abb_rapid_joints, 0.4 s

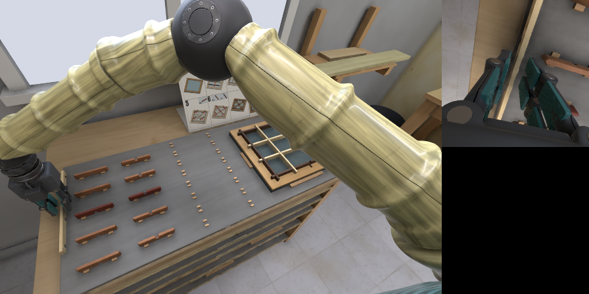R joints 113 -17 46 69 -44 -57 70, 744 316 46, 0 0 -100, -13 -99 0, 24. Torso joints 650. Base. Camera 268 131 621, 54 -43 -72, -55 -83 8
MoveAbsJ [113.1,-17.3,45.8,69.1,-43.6,-57.3,70.0], vmax, fine, tool0;
g_MoveTo 23.5;
Set_torso [650.0];
Set_base [0.0,0.0,0.0];

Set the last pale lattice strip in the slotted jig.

MoveAbsJ [112.4,-17.1,46.1,69.1,-44.7,-57.2,70.7], vmax, fine, tool0;
